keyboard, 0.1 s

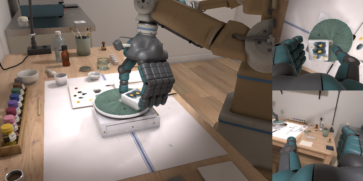R 148 237 1495, -87 7 -49, -50 -13 86, 156, tips 0 -96 181, 43 93 184, 14 93 184, -14 93 184, -43 93 184. L 10 347 683, -12 98 -17, -69 5 72, 105, tips 0 69 181, 43 -61 184, 14 -61 184, -14 -61 184, -43 -61 184. Camera 460, 0 45 89, 100 -1 0

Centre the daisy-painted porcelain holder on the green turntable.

L> x19 thumb 0 -3 0 index 0 3 0 middle 0 3 0 ring 0 3 0 little 0 3 0
